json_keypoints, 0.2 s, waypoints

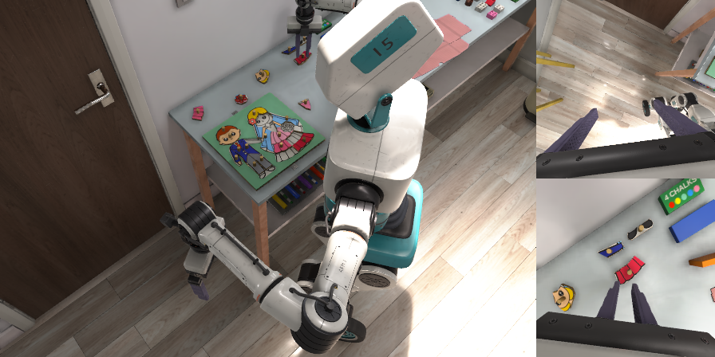R 374 -636 57, 0 0 -100, -96 -29 0, 27. L 349 404 267, 0 0 -100, 0 -100 0, 128. Base. Camera 83 754 1304, 17 -52 -84, -96 -28 -2
{"right": {"points": [374.1, -636.0, 176.6, 396.9, -629.4, 56.6, 352.0, -642.8, 56.5]}, "left": {"points": [349.1, 404.4, 386.6, 349.2, 330.3, 266.6, 349.1, 478.3, 266.5]}, "base": [0.0, 0.0, 0.000]}

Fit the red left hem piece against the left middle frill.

{"right": {"points": [376.5, -663.5, 174.5, 399.1, -656.1, 54.6, 354.7, -671.2, 54.5]}, "left": {"points": [349.0, 404.5, 386.5, 349.0, 330.5, 266.5, 349.0, 478.5, 266.5]}}
